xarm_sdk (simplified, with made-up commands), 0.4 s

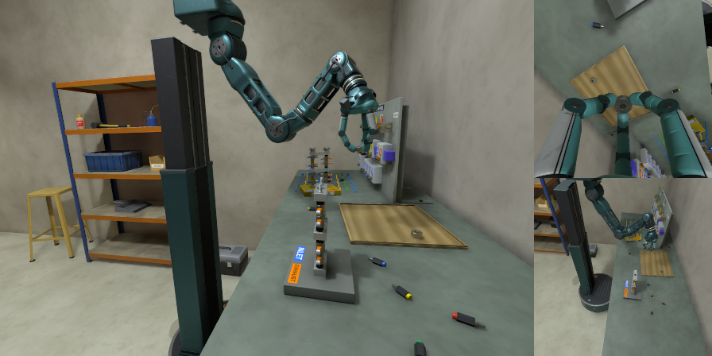R 520 -161 274, 8 4 -100, -52 85 -1, 23, tips 0 -20 152, 17 10 153, -17 10 153. Base. Camera 414 -929 342, -21 96 -20, 98 21 -3
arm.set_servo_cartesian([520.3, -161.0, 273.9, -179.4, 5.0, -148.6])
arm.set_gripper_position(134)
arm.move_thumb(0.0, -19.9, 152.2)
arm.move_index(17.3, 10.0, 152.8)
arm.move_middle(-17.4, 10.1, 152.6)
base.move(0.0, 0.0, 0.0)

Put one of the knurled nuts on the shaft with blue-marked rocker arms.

arm.set_servo_cartesian([497.5, -203.0, 278.6, -179.6, 3.8, -149.6])
arm.set_gripper_position(48)
arm.move_thumb(0.0, -16.0, 150.0)
arm.move_index(15.1, 6.9, 151.4)
arm.move_middle(-13.4, 5.1, 150.6)
